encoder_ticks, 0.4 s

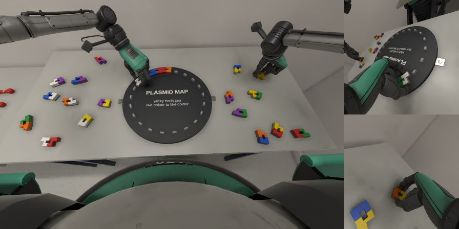R joints 101 63 -117 96 55 -82 116, 513 -430 18, 1 1 -100, 27 -96 0, 24, tips 15 27 124, 24 66 126, 6 66 125, -10 40 59, -21 40 54. L joints 96 34 -109 73 134 -76 -101, 485 119 28, 0 0 -100, 62 78 0, 40, tips 15 -19 124, 24 -74 125, 7 -74 125, -10 -40 64, -21 -39 58. Torso joints 270. Base. Head -2 58. Camera 108 -3 443, 44 -2 -90, -4 -100 0
3202,2768,722,3137,2671,1119,3366,24,15,27,124,24,66,126,6,66,125,-10,40,59,-21,40,54,3137,2434,810,2876,3573,1183,893,40,15,-19,124,24,-74,125,7,-74,125,-10,-40,64,-21,-39,58,270,0,0,2048,2020,2711

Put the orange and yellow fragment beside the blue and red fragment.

3210,2772,725,3142,2675,1111,3359,10,17,50,117,22,53,122,6,54,120,-10,41,58,-21,41,52,3148,2437,807,2883,3578,1181,898,45,15,-16,124,24,-78,125,6,-78,125,-10,-40,65,-21,-39,60,270,0,0,2048,2020,2711
